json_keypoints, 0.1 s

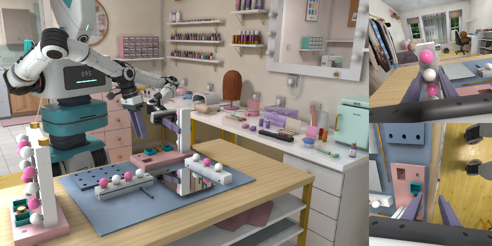R 392 84 100, 20 14 -97, -93 33 -15, 47. L 544 178 131, 95 -26 -17, -27 -96 -1, 43. Base. Camera 1336 -791 503, -61 75 -27, 78 63 1
{"right": {"points": [367.4, 66.8, 216.2, 422.7, 72.4, 104.8, 360.4, 94.6, 95.0]}, "left": {"points": [430.3, 210.2, 150.9, 535.8, 148.3, 130.5, 552.7, 208.5, 130.9]}, "base": [0.0, 0.0, 0.000]}

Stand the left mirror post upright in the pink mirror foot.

{"right": {"points": [367.4, 66.7, 216.3, 422.6, 72.3, 104.8, 360.3, 94.6, 95.1]}, "left": {"points": [430.2, 210.2, 148.6, 537.2, 153.2, 128.6, 551.3, 203.7, 128.8]}, "base": [0.3, 0.0, 0.000]}
